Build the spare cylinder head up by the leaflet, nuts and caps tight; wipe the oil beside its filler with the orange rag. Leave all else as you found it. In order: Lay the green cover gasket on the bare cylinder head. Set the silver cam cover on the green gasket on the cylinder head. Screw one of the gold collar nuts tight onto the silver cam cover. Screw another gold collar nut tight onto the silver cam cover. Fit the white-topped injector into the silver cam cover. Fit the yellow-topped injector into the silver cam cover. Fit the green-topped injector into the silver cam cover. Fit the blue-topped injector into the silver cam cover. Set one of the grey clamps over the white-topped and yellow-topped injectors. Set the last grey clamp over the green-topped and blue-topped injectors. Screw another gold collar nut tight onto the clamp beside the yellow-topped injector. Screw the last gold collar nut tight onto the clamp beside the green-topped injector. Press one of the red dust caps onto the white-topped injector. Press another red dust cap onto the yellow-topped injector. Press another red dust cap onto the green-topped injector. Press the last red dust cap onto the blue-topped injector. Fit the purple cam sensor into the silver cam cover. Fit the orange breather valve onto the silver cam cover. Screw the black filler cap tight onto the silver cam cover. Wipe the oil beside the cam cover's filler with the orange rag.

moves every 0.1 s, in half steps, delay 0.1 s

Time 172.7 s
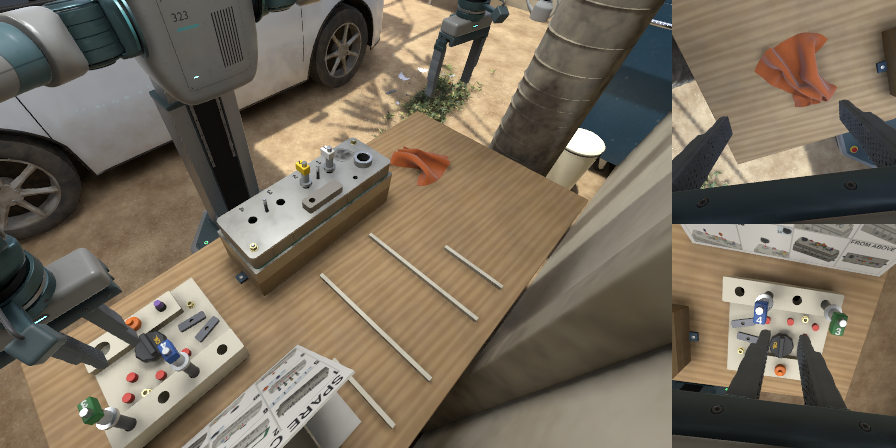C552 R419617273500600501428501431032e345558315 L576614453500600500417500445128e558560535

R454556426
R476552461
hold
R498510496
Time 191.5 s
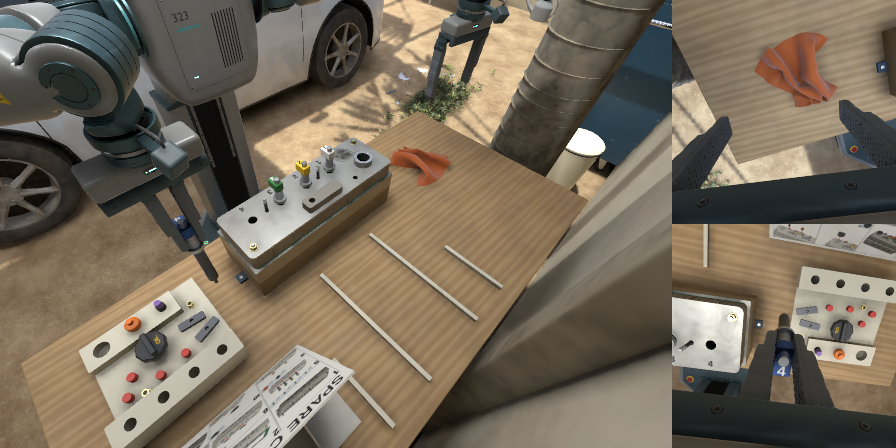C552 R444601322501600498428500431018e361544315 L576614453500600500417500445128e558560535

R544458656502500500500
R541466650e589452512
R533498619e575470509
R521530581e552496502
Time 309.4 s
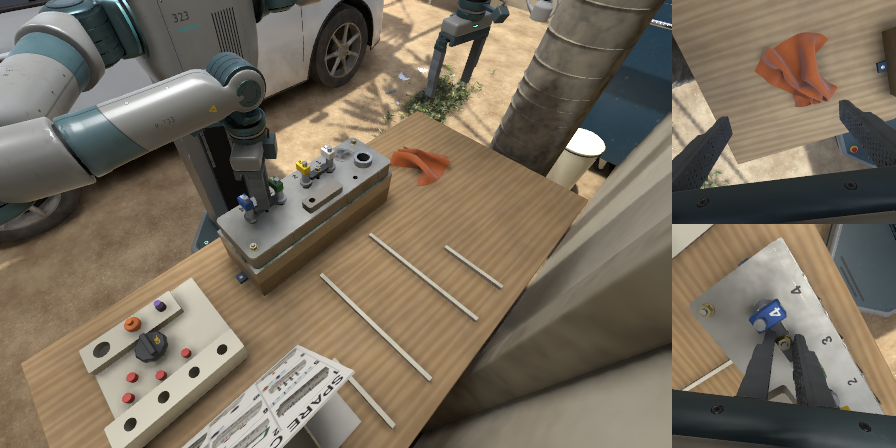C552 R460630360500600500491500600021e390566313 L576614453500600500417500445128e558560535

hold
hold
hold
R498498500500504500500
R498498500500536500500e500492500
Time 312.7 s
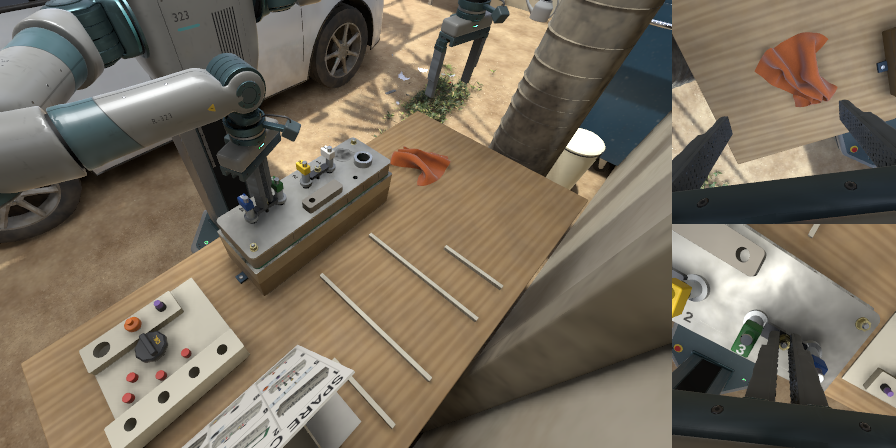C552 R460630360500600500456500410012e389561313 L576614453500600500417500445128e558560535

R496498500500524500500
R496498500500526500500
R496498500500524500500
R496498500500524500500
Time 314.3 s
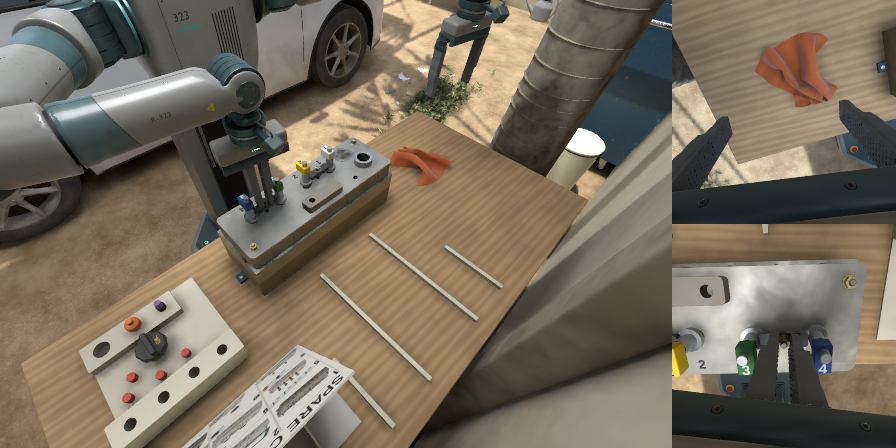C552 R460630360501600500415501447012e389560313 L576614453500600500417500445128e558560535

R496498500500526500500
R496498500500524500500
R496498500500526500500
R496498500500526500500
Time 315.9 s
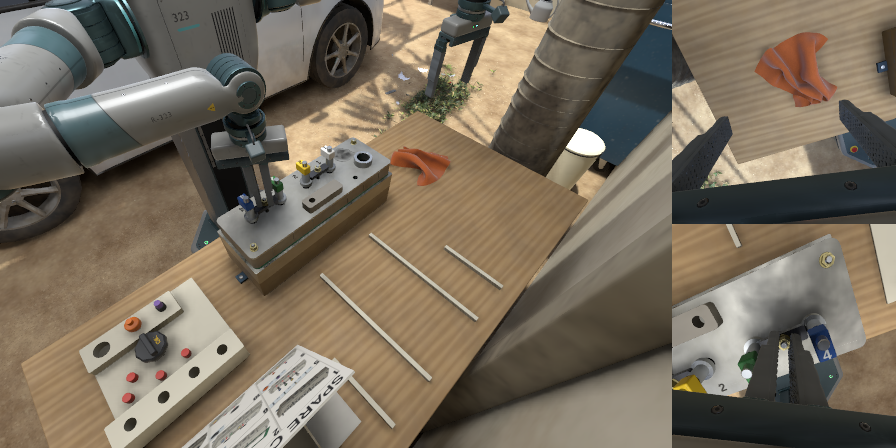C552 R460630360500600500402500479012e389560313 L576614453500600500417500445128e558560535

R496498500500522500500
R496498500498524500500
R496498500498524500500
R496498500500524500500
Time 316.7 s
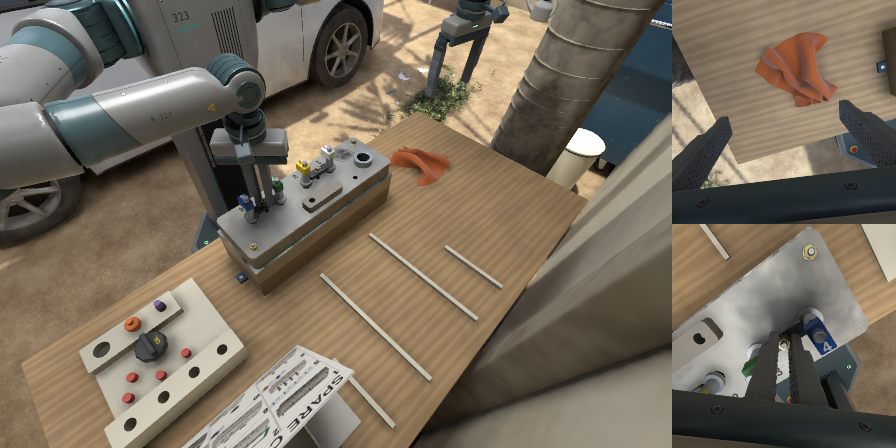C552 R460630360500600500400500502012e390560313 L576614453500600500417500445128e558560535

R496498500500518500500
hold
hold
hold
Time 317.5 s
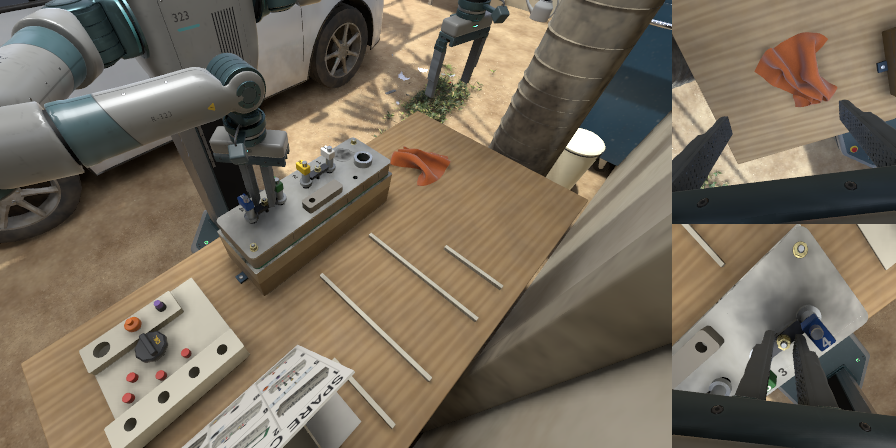C552 R460630360500600500400500510023e390560313 L576614453500600500417500445128e558560535

R496494500
R496470500
R496442500
R498416500e497448506
R498404502e497440508
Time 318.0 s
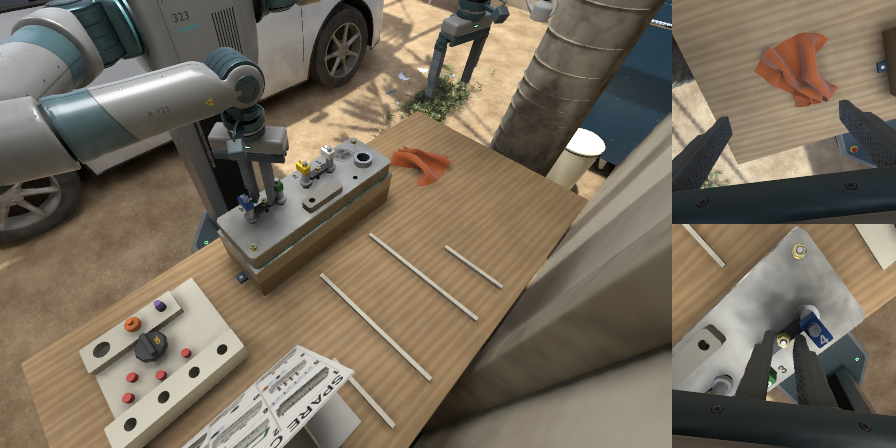C552 R460625360500600500400500510023e389555314 L576614453500600500417500445128e558560535

R496398500
R493404493500498500500
R479440471500490500500
R464486445500480500503
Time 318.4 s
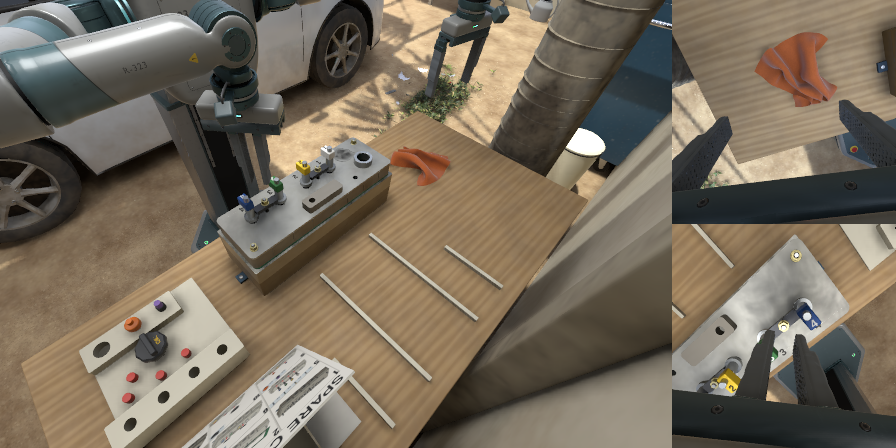C552 R460610360500600500400500509023e387546315 L576614453500600500417500445128e558560535

R449536418500470500500
R439570400500464500500
R434586392500460500500
R432592391500458500500
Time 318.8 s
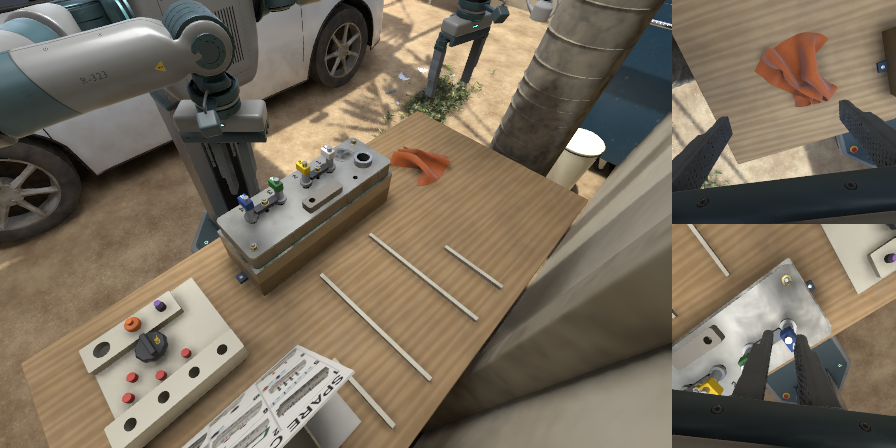C552 R453615347501600500400501493026e373555312 L576614453500600500417500445128e558560535

R430592389500458500500e403560499
R430594389498458500500e407550503 Le500502496
R430594389498458500500
R430594389498458500503
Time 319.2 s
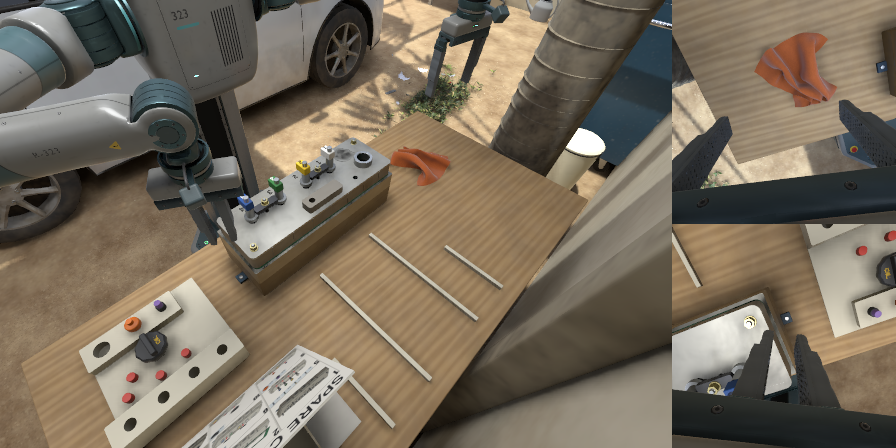C552 R442630328500600501405501470026e357564312 L576614453500600500417500445128e558560535

R432592389498458500500
R432592389498458500500
R432594389498458500500
R434592392498460500500
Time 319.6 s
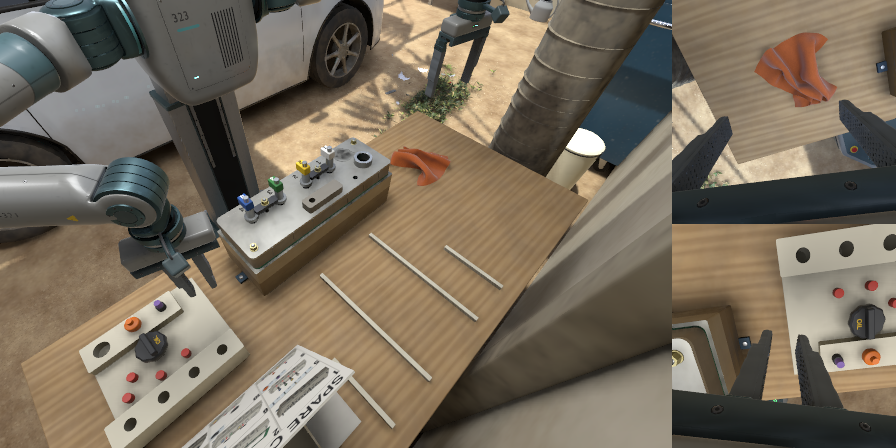C552 R432645310500600501414501448029e346571314 L576614453500600500417500445128e558560535

R441596403498464500500e477530507
R451592420498470500500
R468568450498480500500
hold
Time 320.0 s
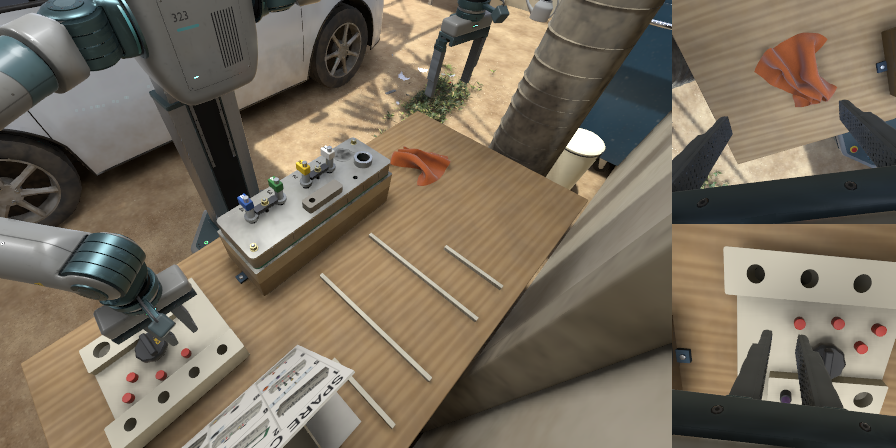C552 R423661294500600501426501433029e342576315 L576614453500600500417500445128e558560535

R495510491
hold
hold
hold
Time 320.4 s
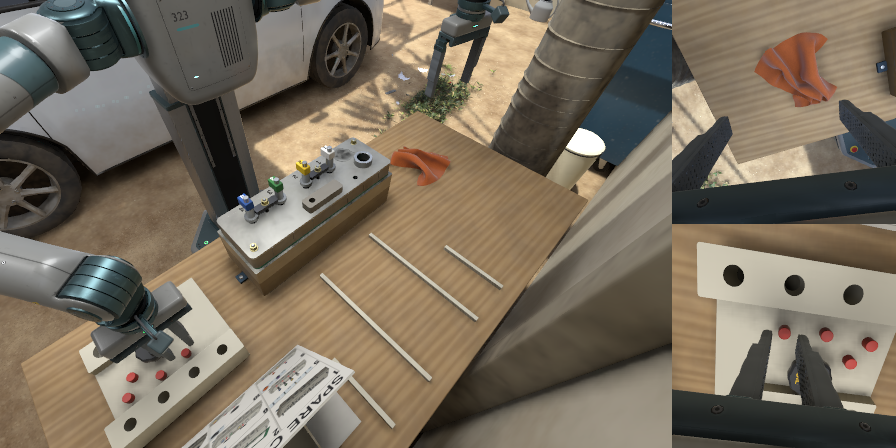C552 R422664292500600500428500431029e342577315 L576614453500600500417500445128e558560535

hold
hold
R502498504
hold
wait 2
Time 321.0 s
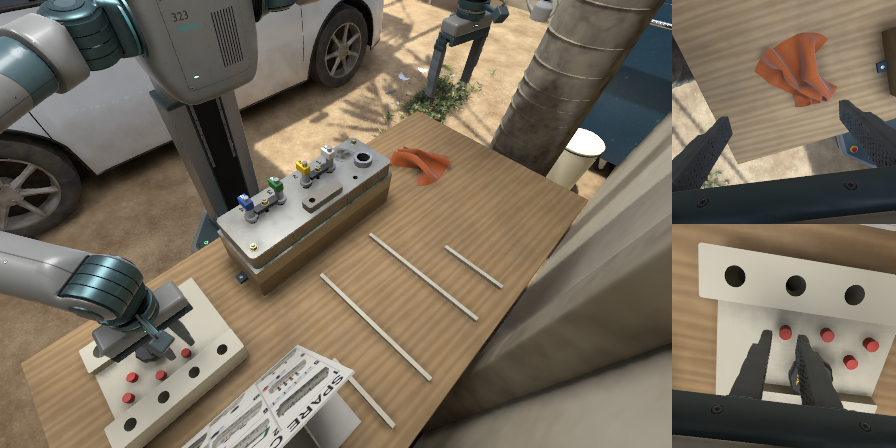C552 R422664293500600500428500431029e342577315 L576614453500600500417500445128e558560535

hold
R496518500
R496536500
R496546500
R498540500
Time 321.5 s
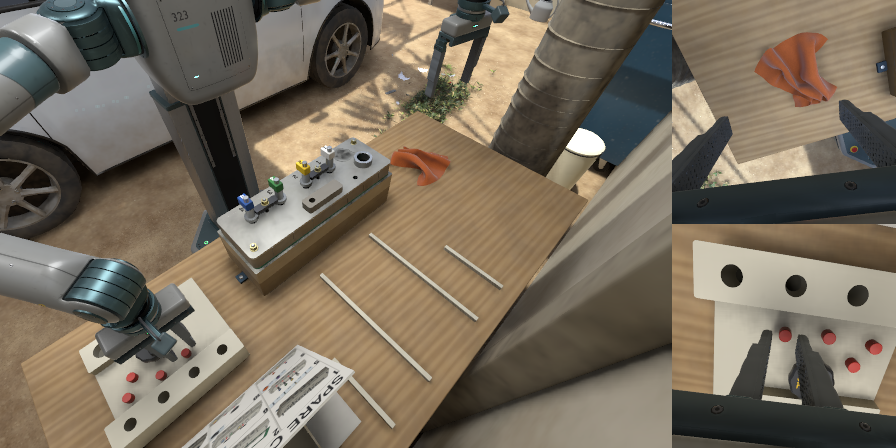C552 R422668293500600500428500431029e343578315 L576614453500600500417500445128e558560535

R498532500
R498526500
R500516500
R500508502
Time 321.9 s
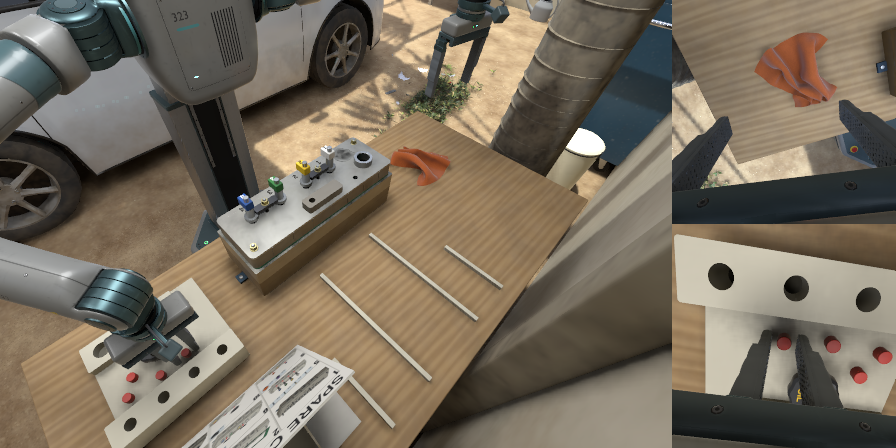C552 R421673292500600500428500431029e343580315 L576614453500600500417500445128e558560535

hold
R498500502500500500471
hold
hold
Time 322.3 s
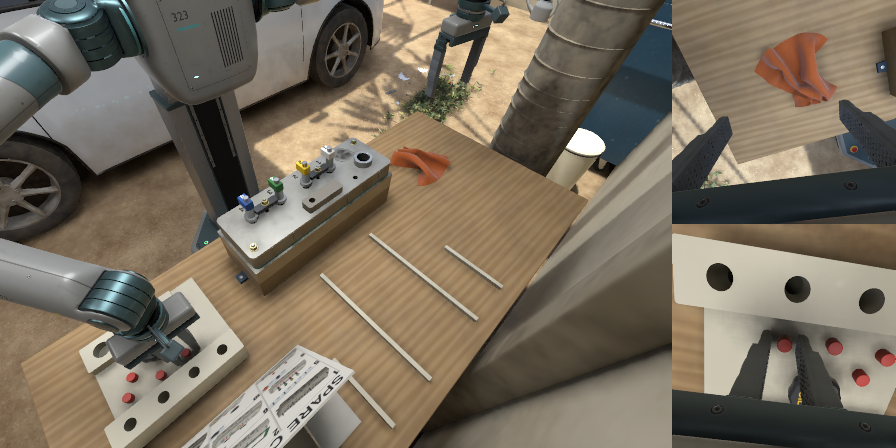C552 R421674292500600500428500431016e343581315 L576614453500600500417500445128e558560535

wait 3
R498464502
R498430502
R500396500e486458500
R502386504e492456499
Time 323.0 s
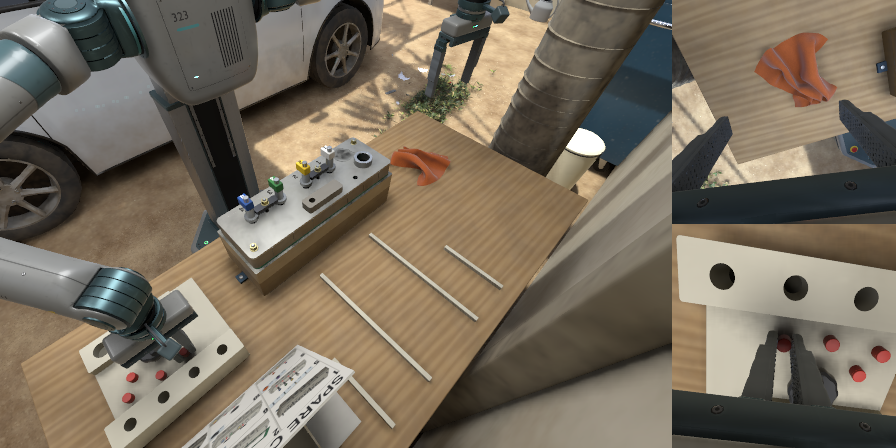C552 R421668292500600500428500431016e342578315 L576614453500600500417500445128e558560535

R507386513e498456498
R519394528e506464497
R541408559e525466491
R564420588
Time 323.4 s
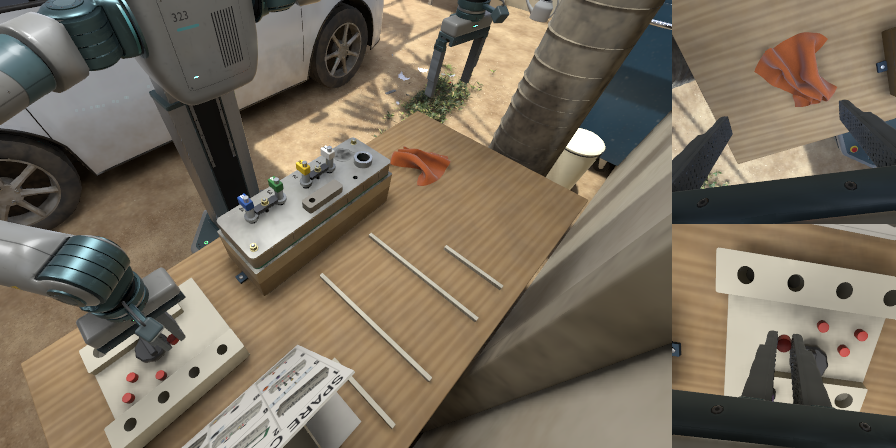C552 R423650295500600500428500431016e341571315 L576614453500600500417500445128e558560535

R580432612
R587436621
R588438623
R588438625e598470485
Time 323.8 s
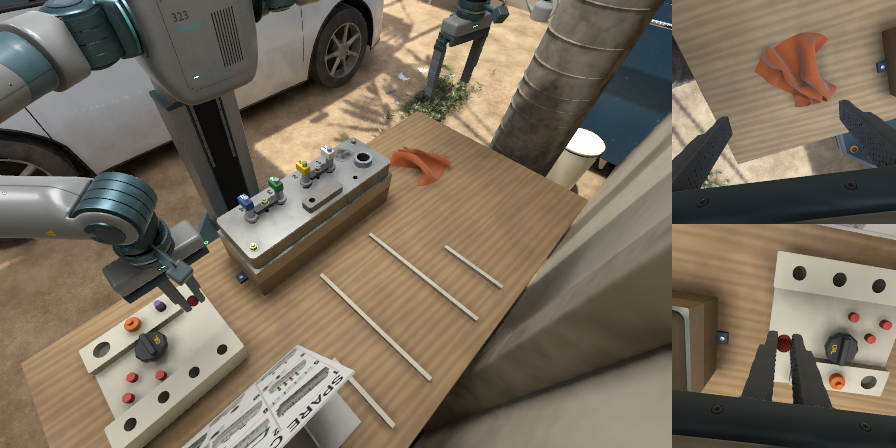C552 R436639312500600499428500431016e353567313 L576614453500600500417500445128e558560535

R586438625e604468488
R588438625e618462494
R588438625e621464498
R588438625e626460505
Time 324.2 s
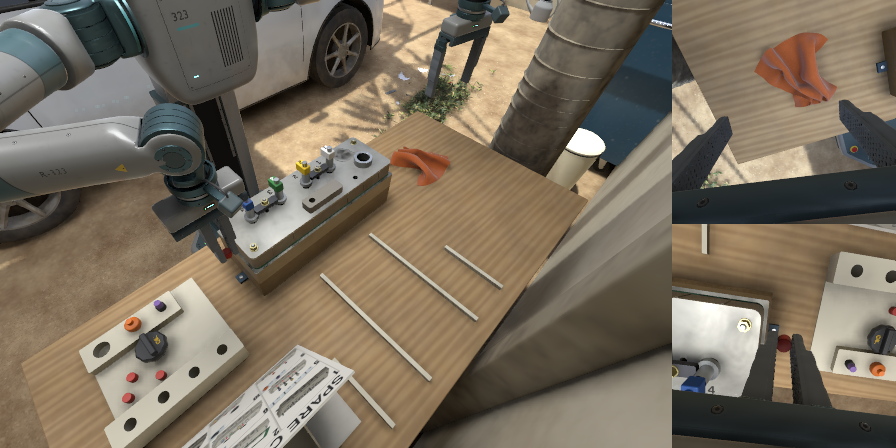C552 R450629332500600500428500431016e371561311 L576614453500600500417500445128e558560535

R588438625e633456514
R588438625
R588438625
R588438623
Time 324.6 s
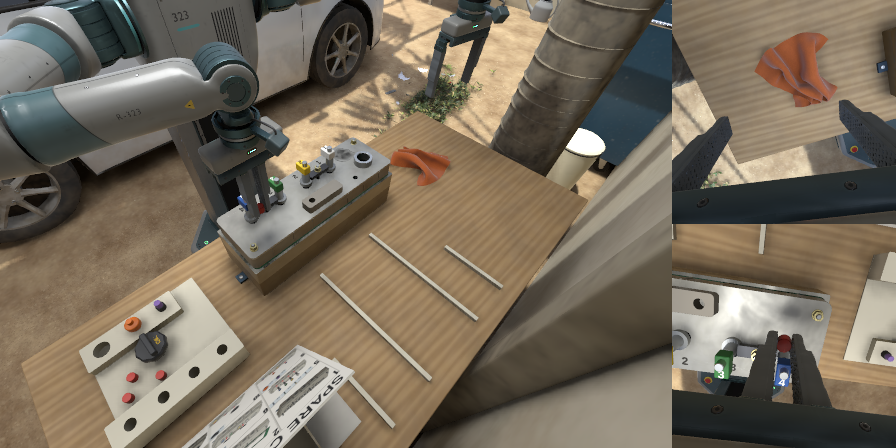C552 R465619353500600500428500431016e392553314 L576614453500600500417500445128e558560535

R588438623500500498500
R588438623
R586438625
R584440623e626450575
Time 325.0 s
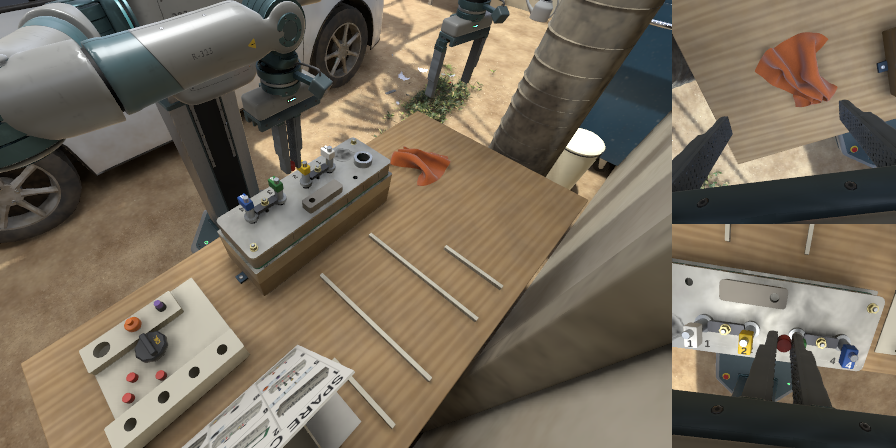C552 R480609373500600500428500431016e415546323 L576614453500600500417500445128e558560535

R579452614
R571472601
R548516572
R527550541
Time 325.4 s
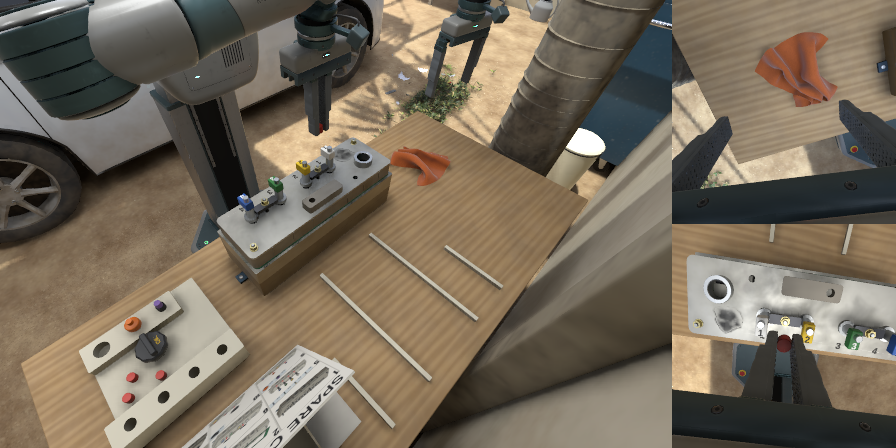C552 R493602391500600500428500431016e431540335 L576614453500600500417500445128e558560535

R508554517
R500534504
hold
hold
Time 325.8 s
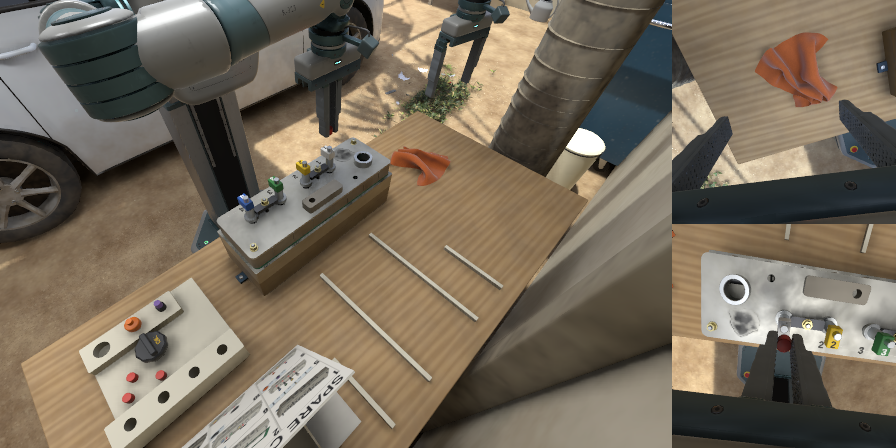C552 R495610394500600500428500431016e434545335 L576614453500600500417500445128e558560535

hold
hold
hold
hold
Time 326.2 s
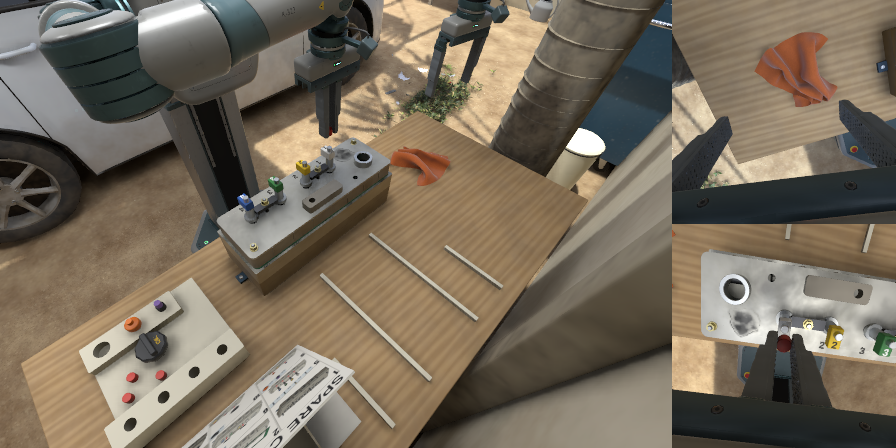C552 R495610395500600500428500431016e434545335 L576614453500600500417500445128e558560535

R496500498
hold
hold
R496498500
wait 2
R496514500
R498530500500500502500
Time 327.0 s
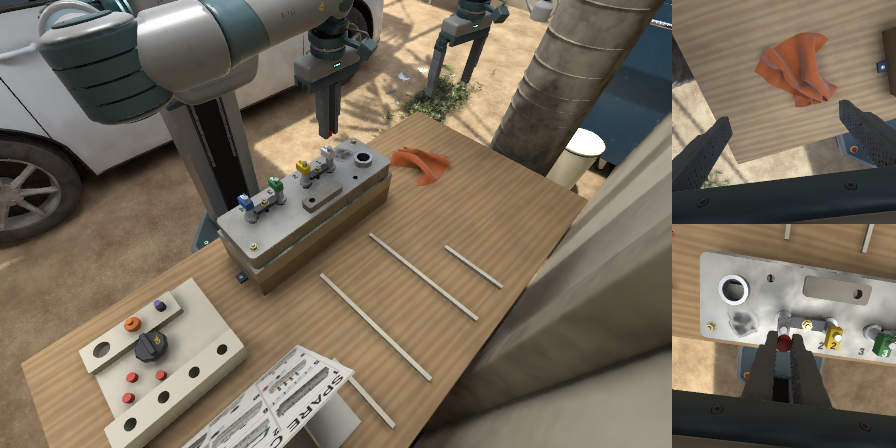C552 R495610394500600500428500431016e434545335 L576614453500600500417500445128e558560535

R498542500
R498542500
R498534500
R496526500
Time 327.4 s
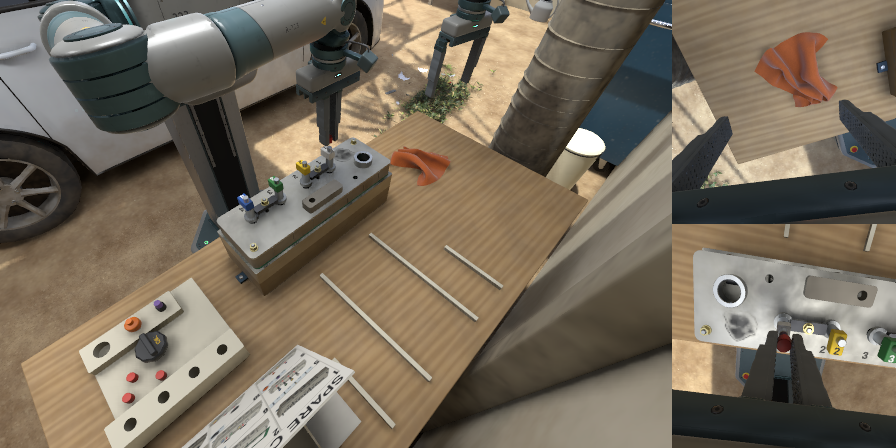C552 R495616394499600500428500431016e435549335 L576614453500600500417500445128e558560535

R496520500
R496516500
R496514500
hold
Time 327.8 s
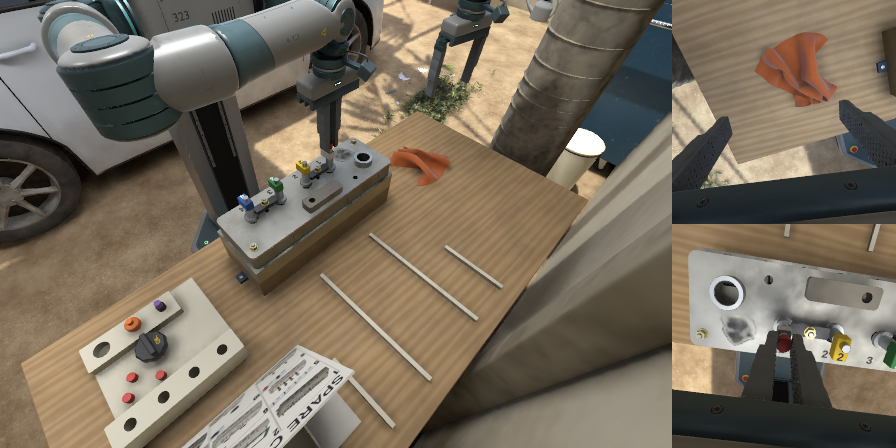C552 R495619394500600500428500431016e435550335 L576614453500600500417500445128e558560535

hold
R496504502
R494498501
R496486502
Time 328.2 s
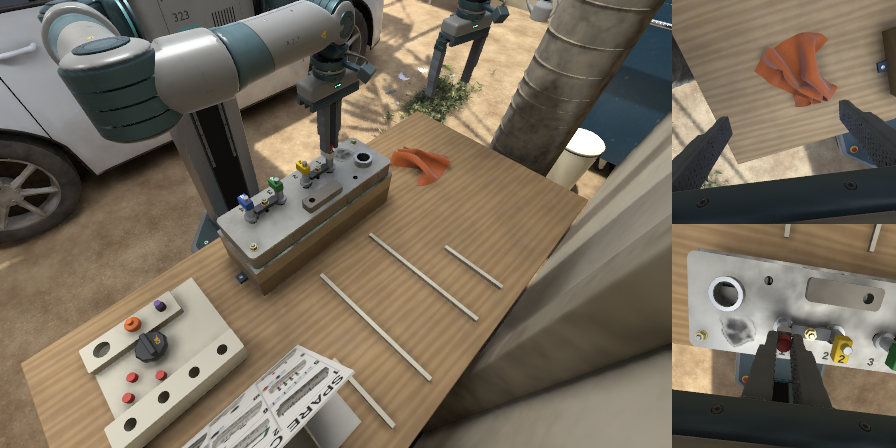C552 R495620394500600500428500431016e435551335 L576615453500600500417500445128e558560535

hold
hold
hold
hold
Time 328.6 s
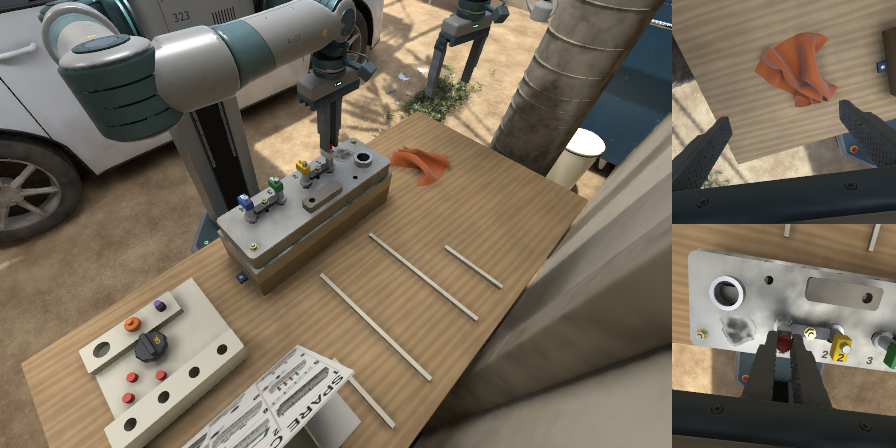C552 R495619394500600500428500431016e435550335 L576614453500600500417500445128e558560535

R496498500
R496500500
R496502500
R496506500
R496508500
hold
R496506500
hold
R496504502
hold
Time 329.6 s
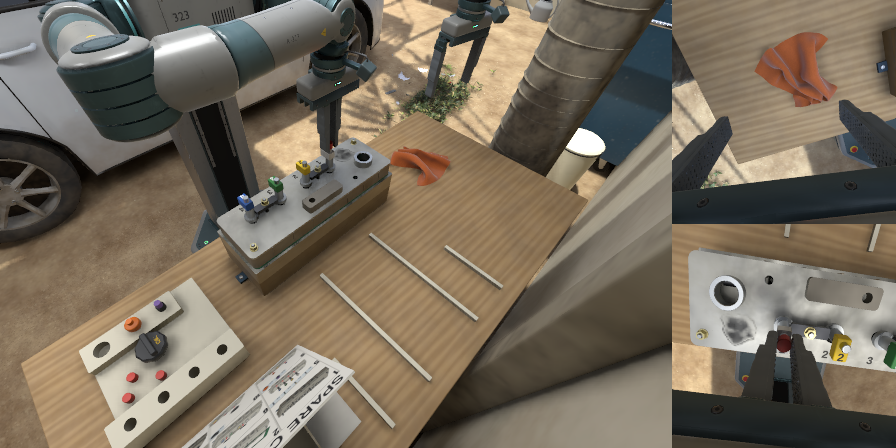C552 R495619394500600500428500431016e435550335 L576614453500600500417500445128e558560535

R496504500
R496506498
hold
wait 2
R496500500
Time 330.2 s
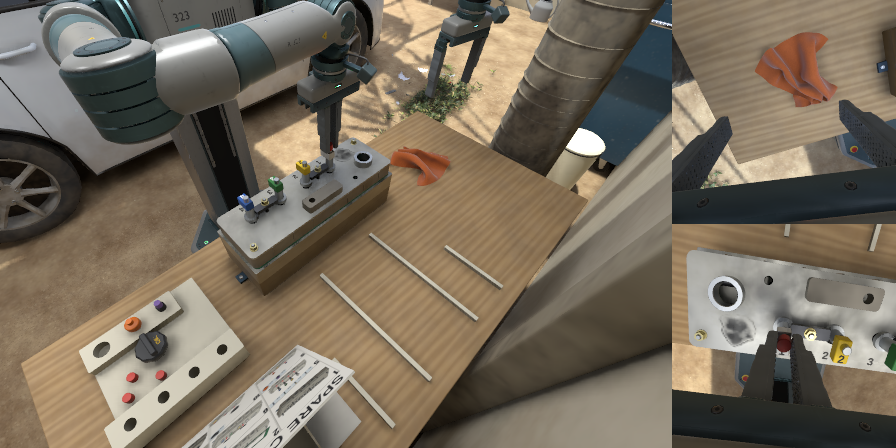C552 R495620394500600500428500431016e435551334 L576614453500600500417500445128e558560535

R496502500500500500500
R496506500
R496508502
R496510502
R496508502
R498508502
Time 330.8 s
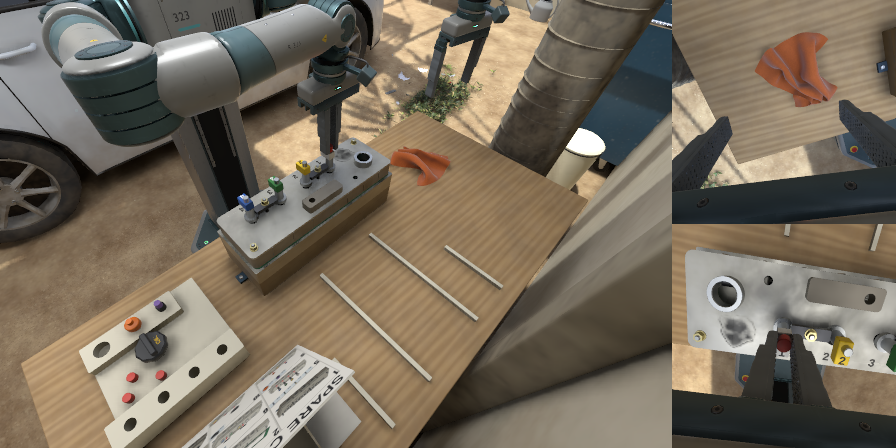C552 R495621394500600500428500431016e435552334 L576614453500600500417500445128e558560535

R498510502502500498500
R498512500
hold
R496510500
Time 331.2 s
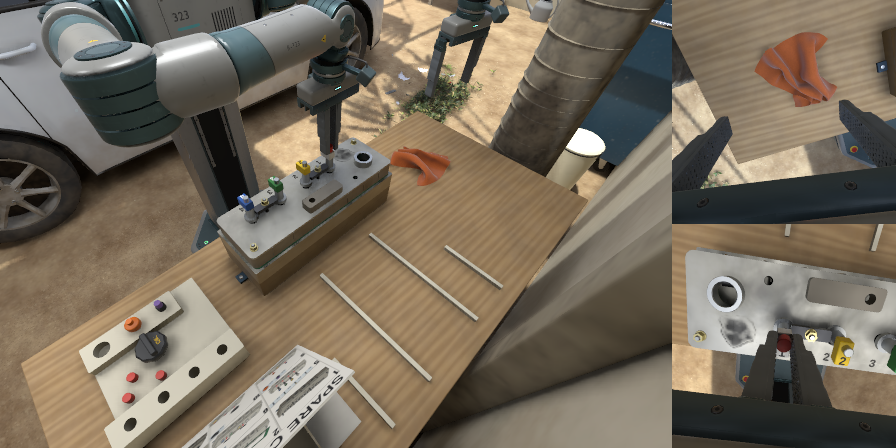C552 R495621394501600501428501431016e434552334 L576614453500600500417500445128e558560535

R496508500
R496506500500500502500
R498498500500500500500
hold
hold
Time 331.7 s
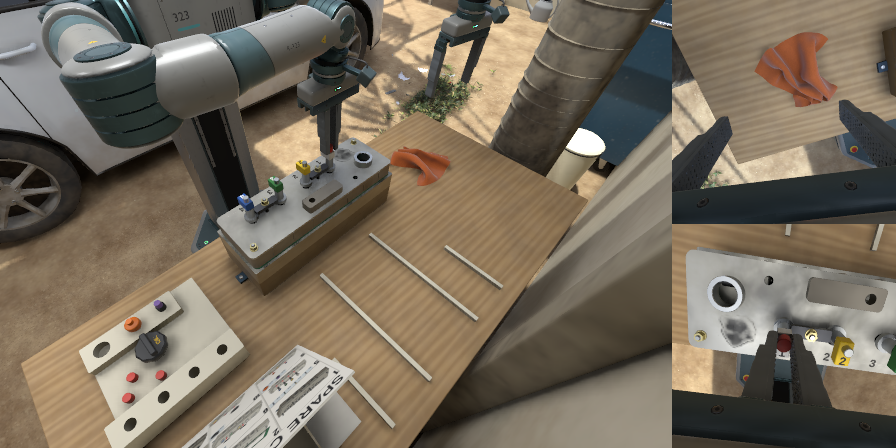C552 R496621394500600501428501431016e435552334 L576614453500600500417500445128e558560535

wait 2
R496504500
R496508500
R496514500
R496518500
R496522500
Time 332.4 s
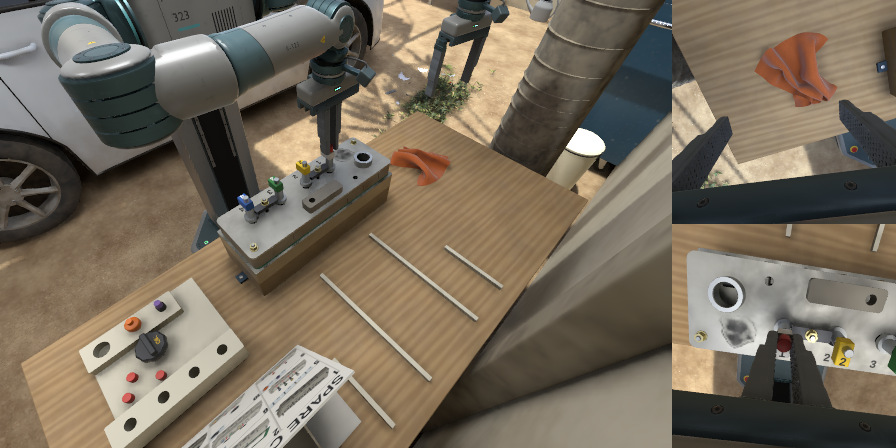C552 R496621394501600501428501431016e434553334 L576614453500600500417500445128e558560535

R496526500
hold
R498526500
hold
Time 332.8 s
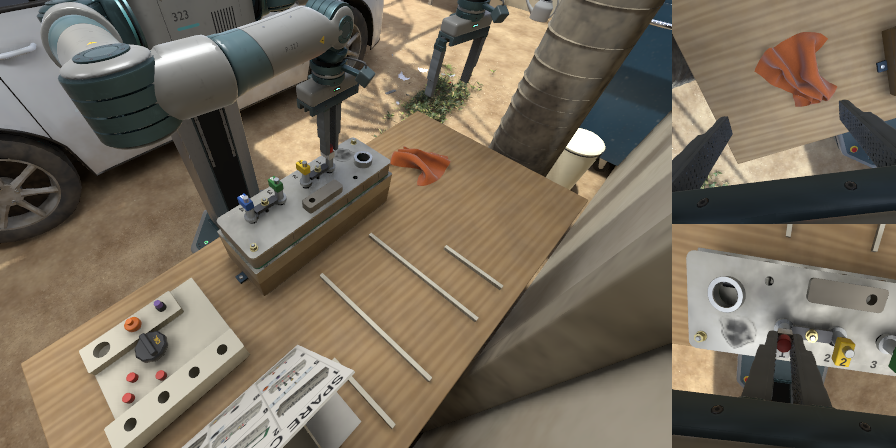C552 R495621394501600501428501431016e434553334 L576614453500600500417500445128e558560535

hold
hold
hold
R496508500
R496498500
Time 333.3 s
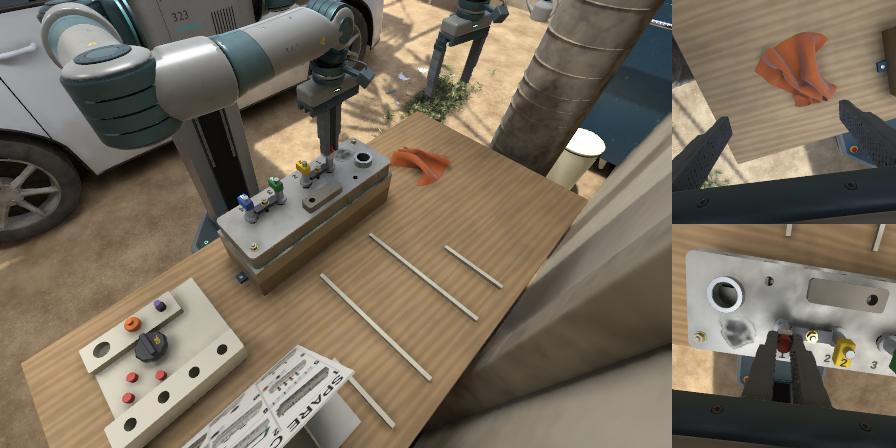C552 R496622394501600501428501431016e435553334 L576614453500600500417500445128e558560535

R496496500
hold
hold
hold
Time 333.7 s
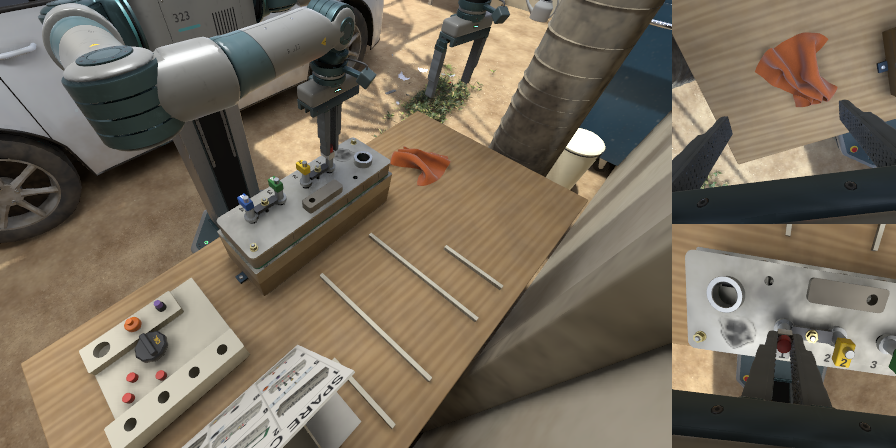C552 R496622394500600501428501431016e435553334 L576614453500600500417500445128e558560535

hold
hold
R496494500500500500510
hold
hold
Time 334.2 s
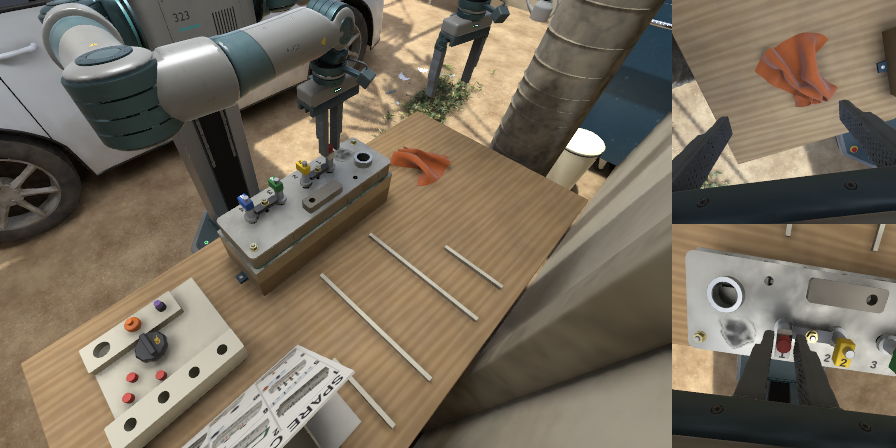C552 R495621394501600501428501431026e434553334 L576614453500600500417500445128e558560535

hold
R498482500
R498452500
R496420500
